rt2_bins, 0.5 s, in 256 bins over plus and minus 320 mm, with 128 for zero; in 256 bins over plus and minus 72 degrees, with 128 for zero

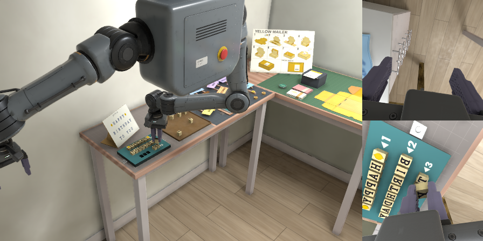R 289 -95 70, 0 0 -100, -82 -58 0, 18. L 338 526 185, 0 0 -100, 0 -100 0, 94. Base. Camera -710 743 977, 60 -60 -53, -71 -71 0

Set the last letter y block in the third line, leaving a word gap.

0 129 148 123 128 128 71 255 128 128 128 128 128 128 0 128 128 128
